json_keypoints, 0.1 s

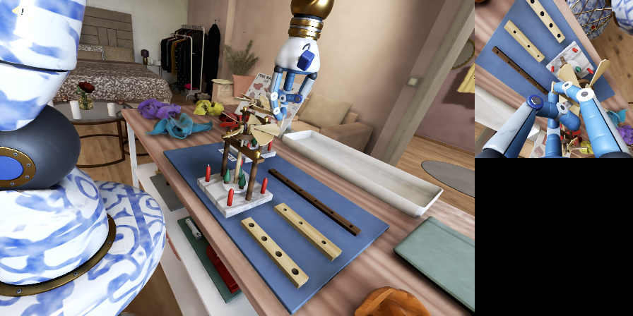R 490 -2 285, 0 1 -100, -35 94 1, 14, tips 0 28 99, 8 4 147, -8 4 147. Base. Camera 129 -324 408, 54 70 -47, 82 -55 14
{"arm": {"points": [489.8, -3.5, 405.1, 495.5, -18.2, 284.9, 483.7, 14.0, 285.3], "thumb": [0.0, 27.5, 99.2], "index": [8.2, 4.0, 147.0], "middle": [-7.9, 3.9, 147.2]}, "base": [0.0, 0.0, 0.000]}

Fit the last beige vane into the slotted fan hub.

{"arm": {"points": [476.0, 21.3, 415.9, 483.7, 8.8, 295.7, 467.5, 36.6, 296.0], "thumb": [0.0, 27.7, 98.7], "index": [-6.7, 3.7, 139.9], "middle": [6.7, 2.7, 140.2]}}
